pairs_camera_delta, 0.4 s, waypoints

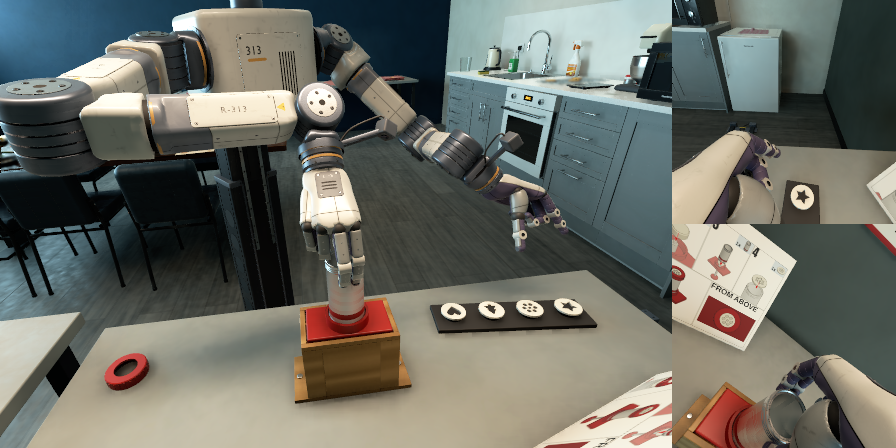R 13 59 506, 6 89 45, 15 44 -89, 50, tips 13 14 124, 24 78 125, 6 79 125, -10 43 56, -22 42 51. L 385 24 652, 31 94 -13, -90 25 -37, 72, tips 15 12 123, 15 -106 124, 6 -43 74, -10 -40 66, -21 -39 60. Base. Camera 509, -6 -89 -46

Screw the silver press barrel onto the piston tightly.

R: rotation rx=+0.4 ry=+2.6 rz=+1.9 grip=+13 thumb thumb_x=+1 thumb_y=-6 thumb_z=+0 index index_x=+0 index_y=+7 index_z=+0 middle middle_x=+0 middle_y=+7 middle_z=+0 ring ring_x=+0 ring_y=-2 ring_z=+4 little little_x=+0 little_y=-2 little_z=+3 | L: position x=+0 y=+1 z=+0 grip=-1 thumb thumb_x=+0 thumb_y=+0 thumb_z=+0 index index_x=+0 index_y=+0 index_z=+0 middle middle_x=+0 middle_y=+0 middle_z=+0 ring ring_x=+0 ring_y=+0 ring_z=+0 little little_x=+0 little_y=-1 little_z=+1 | base forward=+0 left=+0 turn_left=+0.0
